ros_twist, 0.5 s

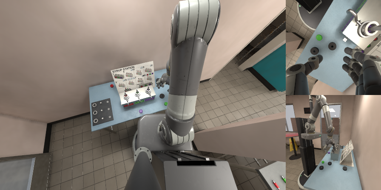R 465 -51 186, -1 1 -100, 64 77 0, 64, tips 0 -45 175, 30 42 178, 0 42 178, -30 42 178. Base. Head 0 63. Camera 3 156 945, 45 0 -89, -1 -100 0

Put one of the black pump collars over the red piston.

twist: {linear: {x: 0.003, y: -0.015, z: -0.217}, angular: {x: -0.01, y: 0.01, z: 0.58}}
gripper: {position: 0.068}
thumb: {thumb_x: 0.000, thumb_y: -0.005, thumb_z: 0.001}
index: {index_x: 0.000, index_y: 0.008, index_z: 0.001}
middle: {middle_x: 0.000, middle_y: 0.007, middle_z: 0.000}
ring: {ring_x: 0.000, ring_y: 0.005, ring_z: 0.001}
cmd_vel: {linear: {x: 0.000, y: 0.000}, angular: {z: 0.000}}
head: {pan: 0.00, tilt: 0.00}
